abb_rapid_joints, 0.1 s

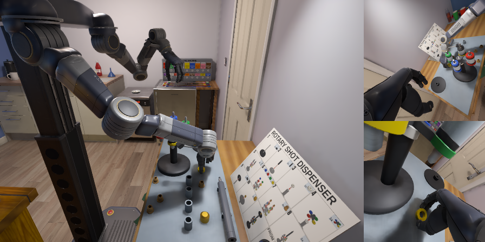R joints 15 53 -83 30 107 -53 -88, 551 -65 26, 0 0 -100, 10 100 0, 27, tips 15 23 125, 24 66 126, 6 66 126, -10 40 66, -21 39 59. L joints 64 56 -58 123 67 -95 5, 411 202 373, 0 0 -100, -83 56 0, 44, tips 15 -17 124, 24 -76 125, 6 -76 125, -10 -40 66, -22 -39 59. Torso joints 789. Base. Camera 485 -734 565, -3 91 -42, 100 4 0
T_ROB_R: MoveAbsJ [14.6,53.0,-82.8,30.5,106.7,-52.7,-88.3], vmax, fine, tool0;
T_ROB_R: g_MoveTo 27.4;
T_ROB_R: Set_thumb [15.0,23.3,125.0];
T_ROB_R: Set_index [23.5,65.6,126.0];
T_ROB_R: Set_middle [6.4,65.7,126.3];
T_ROB_R: Set_ring [-9.9,40.1,65.9];
T_ROB_R: Set_little [-21.0,38.7,59.3];
T_ROB_L: MoveAbsJ [64.0,56.0,-57.5,122.7,67.4,-95.4,5.0], vmax, fine, tool0;
T_ROB_L: g_MoveTo 43.6;
T_ROB_L: Set_thumb [15.2,-17.4,124.3];
T_ROB_L: Set_index [24.0,-76.1,125.4];
T_ROB_L: Set_middle [5.9,-75.9,125.1];
T_ROB_L: Set_ring [-9.6,-39.9,65.7];
T_ROB_L: Set_little [-21.6,-39.2,59.1];
Set_torso [789.3];
Set_base [0.0,0.0,0.0];

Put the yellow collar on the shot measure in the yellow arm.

T_ROB_R: g_MoveTo 11.4;
T_ROB_R: Set_thumb [16.0,38.2,121.0];
T_ROB_R: Set_index [22.5,60.6,124.0];
T_ROB_R: Set_middle [6.4,60.7,123.3];
T_ROB_R: Set_ring [-9.9,40.1,63.9];
T_ROB_R: Set_little [-21.0,39.7,57.3];
T_ROB_L: Set_thumb [15.3,-17.5,124.3];
T_ROB_L: Set_index [24.0,-76.2,125.3];
T_ROB_L: Set_middle [5.8,-75.9,125.0];
T_ROB_L: Set_ring [-9.6,-39.9,65.9];
T_ROB_L: Set_little [-21.1,-39.0,58.3];
Set_base [0.1,0.1,0.0];
